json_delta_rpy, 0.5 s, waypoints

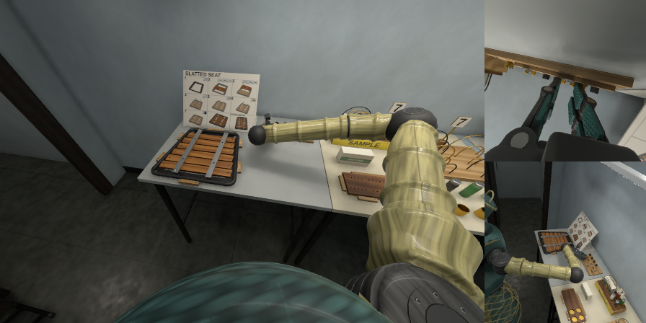R 817 -441 50, 58 -71 -40, 77 63 0, 26. Base. Head -18 45. Camera 127 -26 592, 67 -22 -71, -31 -95 0

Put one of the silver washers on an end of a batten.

{"arm": {"position": {"x": -0.2, "y": 0.8, "z": 9.4}, "rotation": {"roll": 0.2, "pitch": 0.0, "yaw": 0.1}, "grip": 0.16}, "base": {"forward": 0.1, "left": 0.0, "turn_left": 0.0}, "head": {"pan": 0.1, "tilt": 0.0}}
